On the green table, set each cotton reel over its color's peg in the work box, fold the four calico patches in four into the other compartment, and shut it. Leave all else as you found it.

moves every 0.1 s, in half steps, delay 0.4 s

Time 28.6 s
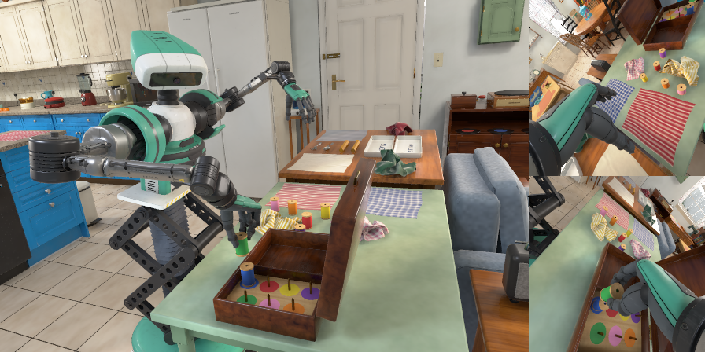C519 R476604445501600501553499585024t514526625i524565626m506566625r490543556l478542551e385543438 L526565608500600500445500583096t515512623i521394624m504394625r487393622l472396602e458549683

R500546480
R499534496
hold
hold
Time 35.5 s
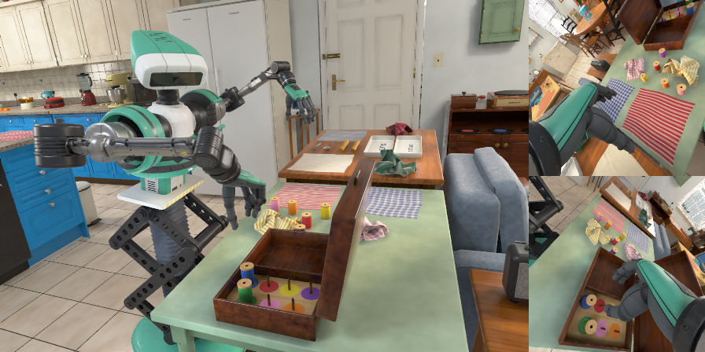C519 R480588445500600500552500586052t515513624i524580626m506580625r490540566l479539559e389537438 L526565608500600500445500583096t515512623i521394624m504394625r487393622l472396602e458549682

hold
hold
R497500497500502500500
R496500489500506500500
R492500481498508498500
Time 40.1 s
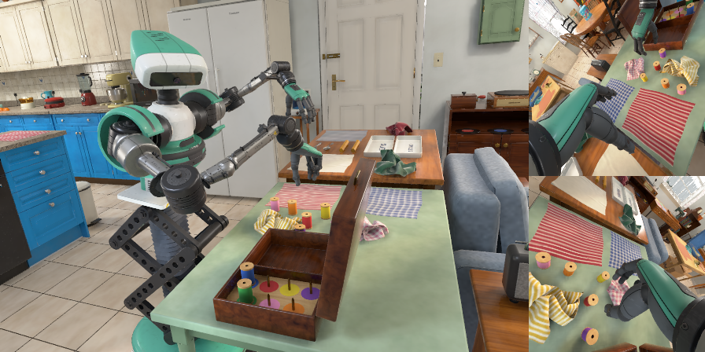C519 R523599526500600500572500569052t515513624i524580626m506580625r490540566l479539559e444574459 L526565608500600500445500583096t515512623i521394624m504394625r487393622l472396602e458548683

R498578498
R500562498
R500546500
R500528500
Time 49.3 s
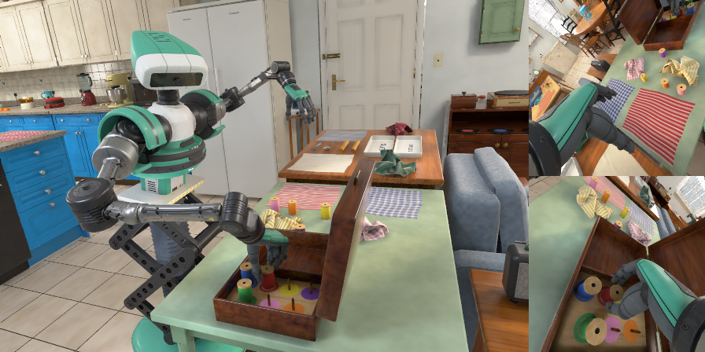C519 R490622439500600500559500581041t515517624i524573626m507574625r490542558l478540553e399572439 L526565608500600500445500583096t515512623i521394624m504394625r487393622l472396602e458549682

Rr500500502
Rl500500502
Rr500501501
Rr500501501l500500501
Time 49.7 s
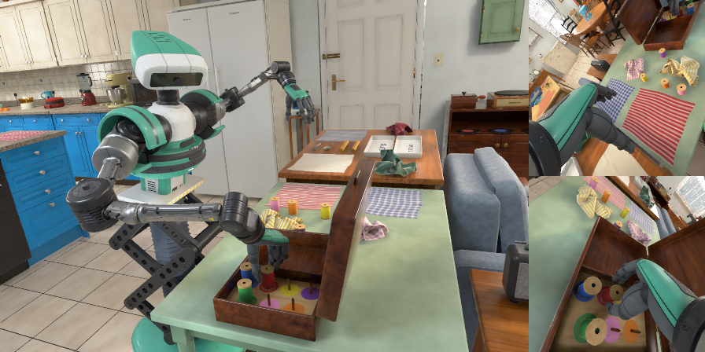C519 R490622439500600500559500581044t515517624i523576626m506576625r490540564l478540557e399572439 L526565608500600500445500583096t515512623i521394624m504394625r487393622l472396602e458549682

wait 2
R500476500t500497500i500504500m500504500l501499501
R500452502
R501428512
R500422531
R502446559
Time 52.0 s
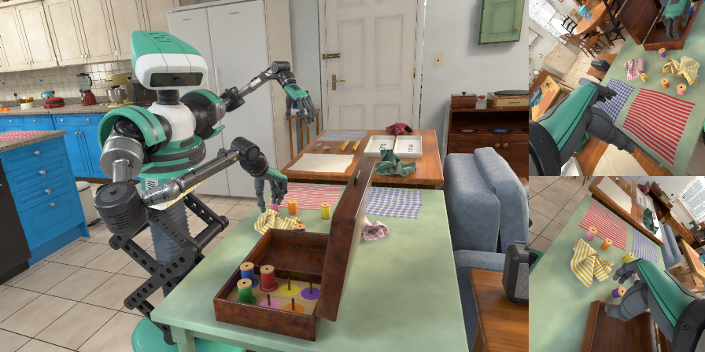C519 R494608506499600500560501580051t514514624i523580626m506580625r490540566l479539560e411576442 L526565608500600500445500583096t515512623i521394624m504394625r487393622l472396602e458549682

R507502601
R507500601
R505502601
R505504601
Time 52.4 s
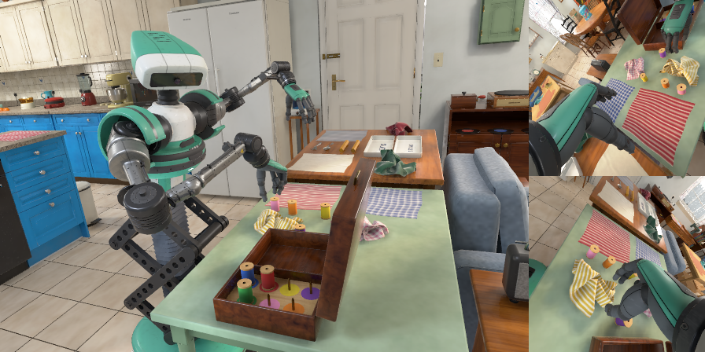C519 R495608528500600500559500580051t514514624i523580626m506580625r490540566l479539560e424580448 L526565608500600500445500583096t515512623i521394624m504394625r487393622l472396602e458549682

R506508597
R505532583
R503560563
R501576535
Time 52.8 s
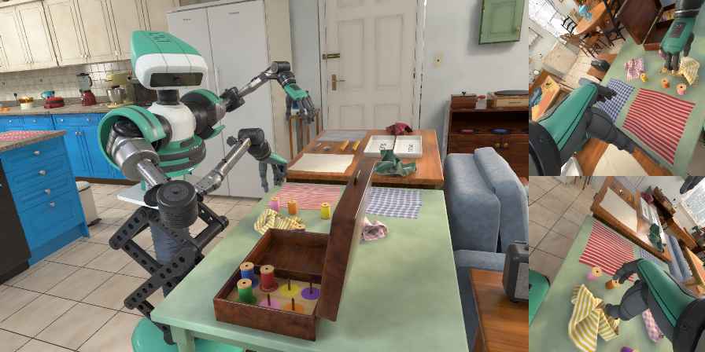C519 R496609549500600500559500580051t514514624i523580626m506580625r490540566l479539560e438584459 L526565608500600500445500583096t515512623i521394624m504394625r487393622l472396602e458549682

R500576510e485526505
R500564498
R499548496
R500526498
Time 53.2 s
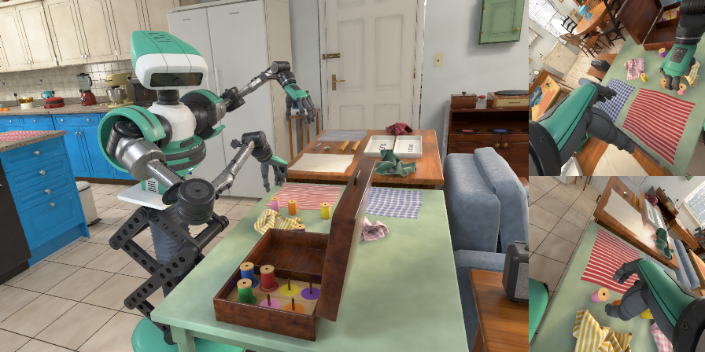C519 R497617565499600500559500581051t514514624i523580626m506580625r490540566l479539560e447588471 L526565608500600500445500583096t515512623i521394624m504394625r487393622l472396602e458549682

hold
hold
hold
hold
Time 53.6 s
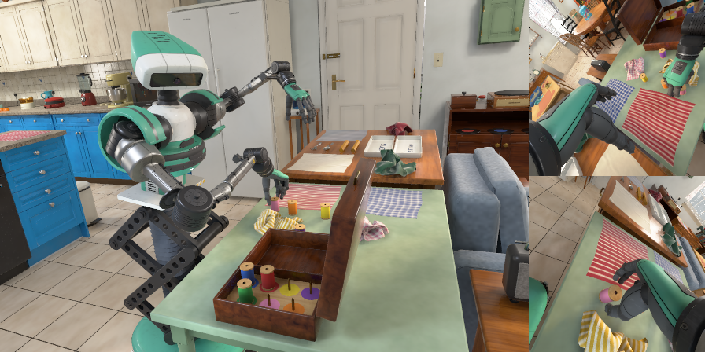C519 R497629565500600500559500580051t514514624i523580626m506580625r490540566l479539560e444593472 L526565608500600500445500583096t515512623i521394624m504394625r487393622l472396602e458549682

R500498498t501504500i500497500m500497500
Rt501506500i500495500m500495500
R502498498i500495500m500495500
Rt500504500i500494500m500495500
Rt500504500i500494500m500495500
Rt500504500i500494500m500495500
Rt500504500i500494500m500495500
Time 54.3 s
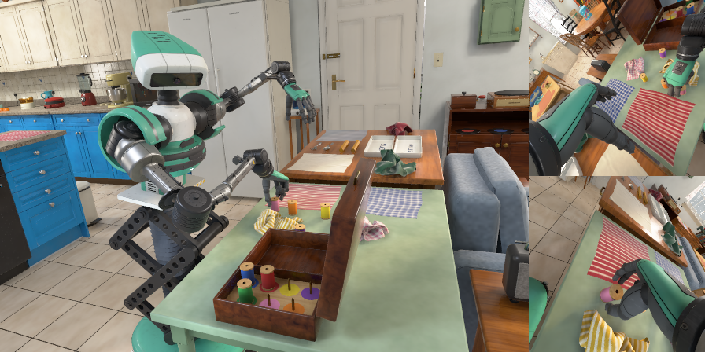C519 R497630565500600501559500580045t515517624i523577626m506577625r490540566l479539560e443593472 L526565608500600500445500583096t515512623i521394624m504394625r487393622l472396602e458549682

R498500500t500504500i500494500m500495500
Rt500504500i500494500m500495500
Rt500499500i500499500m500495500
Ri500500499m500495500
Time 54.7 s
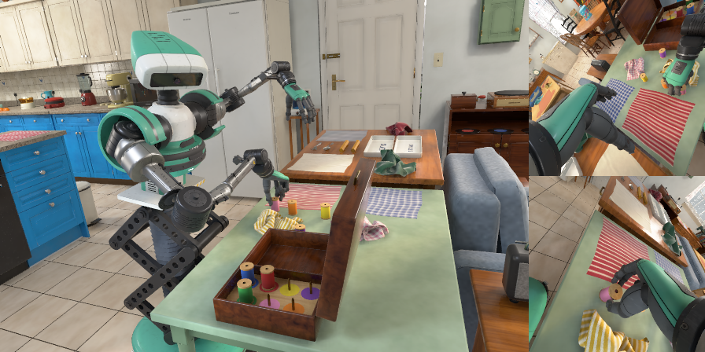C519 R497630565500600501559500580033t515522624i523570626m506571625r490540566l479539560e443593472 L526565608500600500445500583096t515512623i521394624m504394625r487393622l472396602e458549682

Rt500505499i500495499m500499499
Rt501512498i499493499m500498499r500500498l500501498
Rt501515497i499493498m500497498r500500497l501500497
Rt501513497i499493498r500500497l501500497
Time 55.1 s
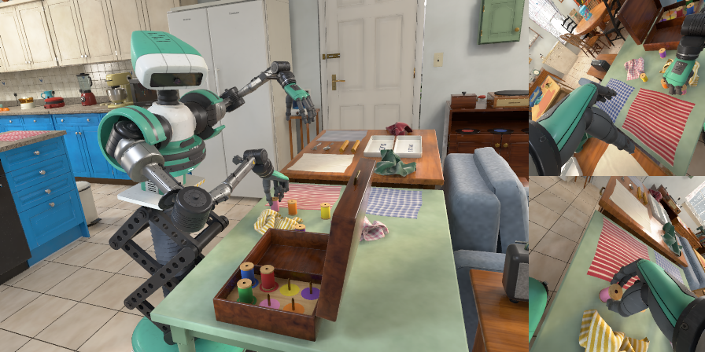C519 R497629565500600501559500580027t515523625i524565626m506565626r490540566l479539560e443593472 L526565608500600500445500583096t515512623i521394624m504394625r487393622l472396602e458549682

Ri499492498m500496498r500500497l501500497
R500496500t502513497r500500497
R500476500r500500497l500500498
R500450500i499491497r500500497l500500498
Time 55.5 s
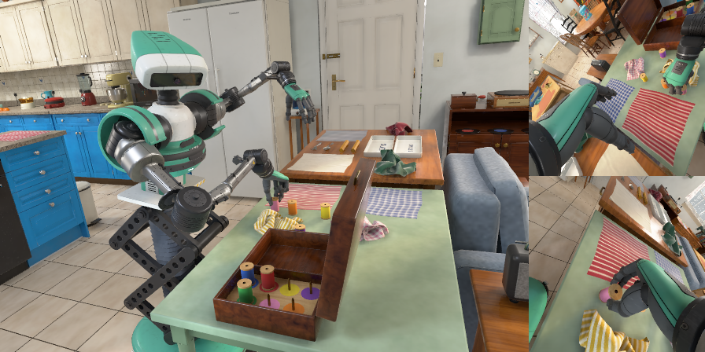C519 R497630565500600501559500580025t515524625i524564626m506564625r490540565l479539558e443593472 L526565608500600500445500583096t515512623i521394624m504394625r487393622l472396602e458549682

R500424500l500500498
R499406494r500501497l500501498
R496408472t502514497i498491498m500496499l500501498
R497424446t502515497i498490498m500495499
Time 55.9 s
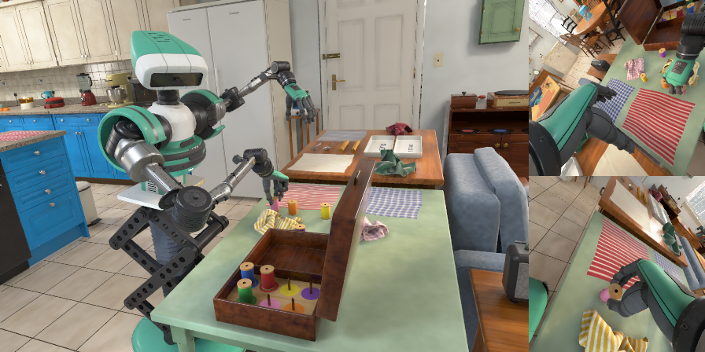C519 R497628565500600501559500580024t515525624i524565626m506564625r490540561l479539555e444593472 L526565608500600500445500583096t515512623i521394624m504394625r487393622l472396602e458549682

R495454419t503516496i498489497m500495498r499501499l500501499
R494480403500498500500
R492496395r500501499l500501499e437484434
R494498395498498502500r500501499
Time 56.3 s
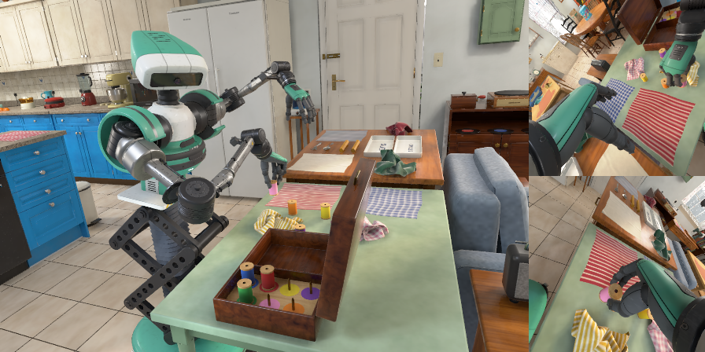C519 R497610563500600501559499580024t515525624i525565626m506564625r490541558l479540552e447586470 L526565608500600500445500583096t515512623i521394624m504394625r487393622l472396602e458549682

R495498397498498502500
R495500397
R494500395500498500500
R494498395
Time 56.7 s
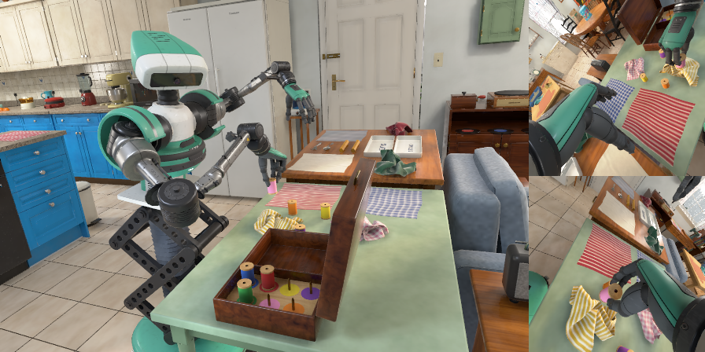C519 R496604544501600501559499581024t515525624i525564626m506564625r490542557l478541551e438582458 L526565608500600500445500583096t515512623i521394624m504394625r487393622l472396602e458549682

R492498395500498500500
R493498397500496502500
R495498397
R495500397
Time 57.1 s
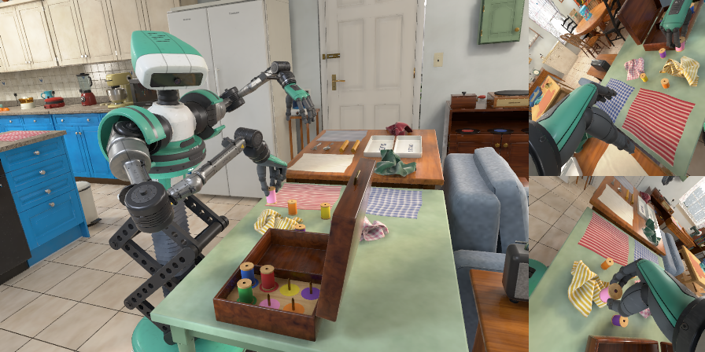C519 R495604522500600500558500582024t515525624i525564626m506564625r490542556l478542551e423579447 L526565608500600500445500583096t515512623i521394624m504394625r487393622l472396602e458549682

R494500395498498500500
R492498395
R493498397e469478490
R495498397500498500500e476480493
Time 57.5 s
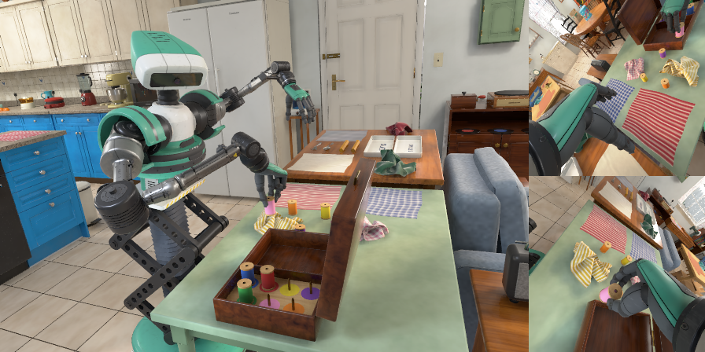C519 R494604500500600501556499583024t515525624i525564626m506564625r490542556l478542551e410575442 L526565608500600500445500583096t515512623i521394624m504394625r487393622l472396602e458549682

R495498397
R495498397500498502500
R493500397
R493498397498498500500
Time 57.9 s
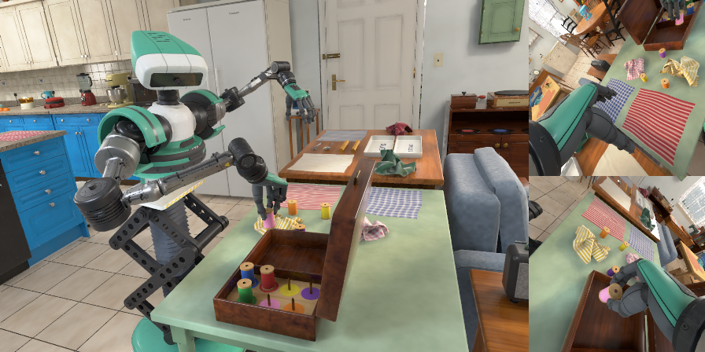C519 R493604478500600500556500583024t515525624i525564626m506564625r490542556l478542551e402571439 L526565608500600500445500583096t515512623i521394624m504394625r487393622l472396602e458549682

R495498397498498500500
R495498397500498500500t504516496i497488496m500496499r500501500
R495500397500498500500
R493502401498498500500
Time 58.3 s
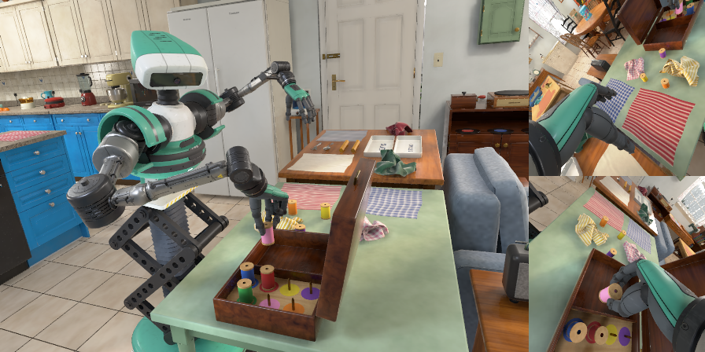C519 R492603456500600501554499584024t515525624i525564626m506564625r490542556l478542551e400569439 L526565608500600500445500583096t515512623i521394624m504394625r487393622l472396602e458549682

R496522421498498500500
R497542447
R499550474
R500542492e502504502
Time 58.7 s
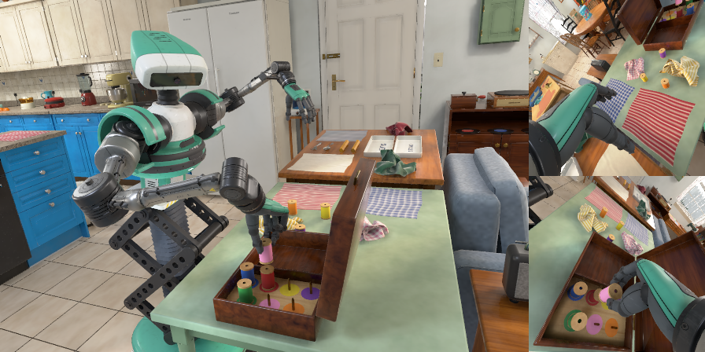C519 R490603434500600501553499585024t516525625i524564626m506563625r490543556l478542551e404569439 L526565608500600500445500583096t515512623i521394624m504394625r487393622l472396602e458549682

R500524500
Rt501516496m500497499
hold
hold
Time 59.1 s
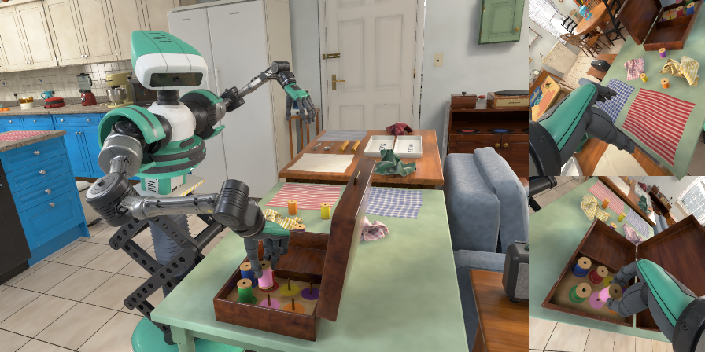C519 R490610422500600501553499585024t516525625i523565626m506563625r490543556l478542551e410570440 L526565608500600500445500583096t515512623i521394624m504394625r487393622l472396602e458549682

hold
R503500497
R505502495
hold
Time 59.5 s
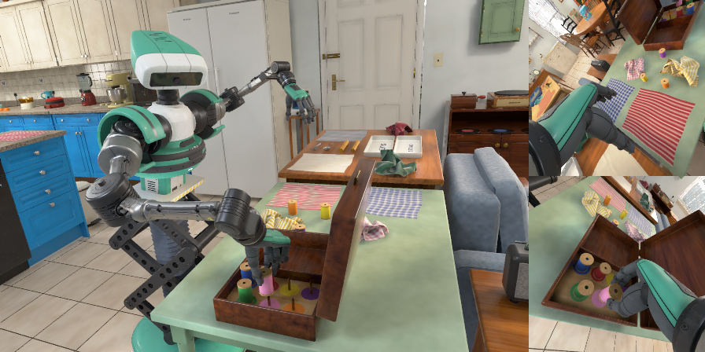C519 R490613421500600500553500585024t515525625i523564626m506564625r490543556l478542551e410570440 L526565608500600500445500583096t515512623i521394624m504394625r487393622l472396602e458549683

R502502500
R500506500
R500508500
R500510500
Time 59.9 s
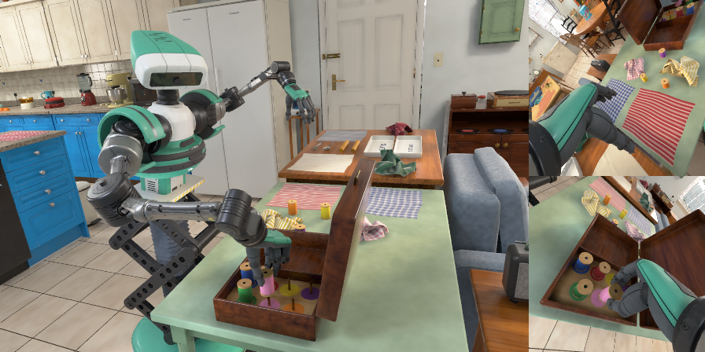C519 R490614421500600500553500585024t515525625i523564626m506564625r490543556l478542551e411570440 L526565608500600500445500583096t515512623i521394624m504394625r487393622l472396602e458549683

R500510502
R500510500
R500510500
R500510500
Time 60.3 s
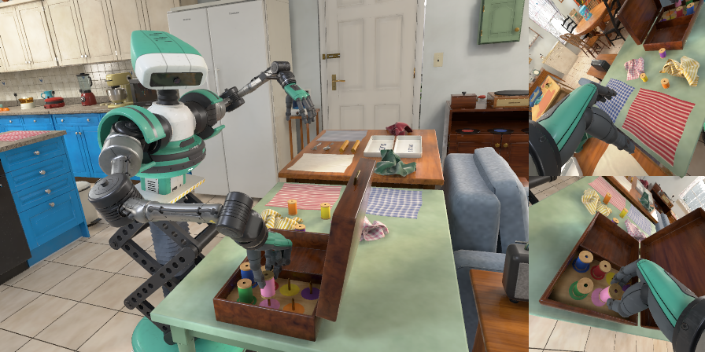C519 R491615421500600500553500585024t515525625i523564626m506564625r490543556l478542551e411571441 L526565608500600500445500583096t515512623i521394624m504394625r487393622l472396602e458549682

R500510500
R500508500
R498510500
R498510500
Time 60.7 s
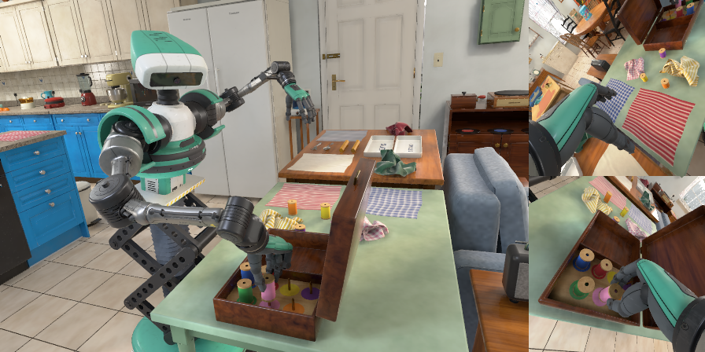C519 R491617421500600500553500585024t515525625i523564626m506564625r490543556l478542551e411571441 L526565608500600500445500583096t515512623i521394624m504394625r487393622l472396602e458549683

R500510500
R500510500
R500510500
R500508500
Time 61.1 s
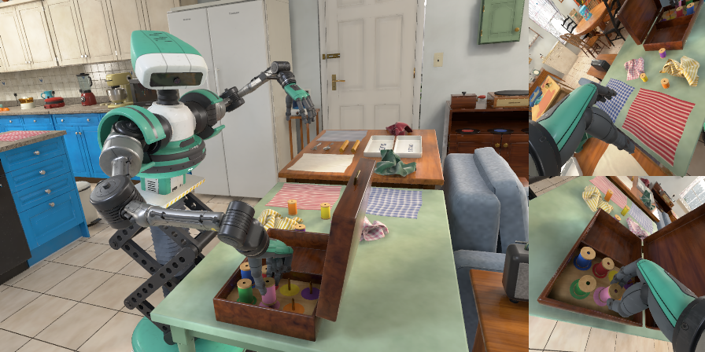C519 R491619421500600500553500585024t515525625i523564626m506564625r490543556l478542551e411572441 L526565608500600500445500583096t515512623i521394624m504394625r487393622l472396602e458549683

R500508500
hold
R500500500
hold
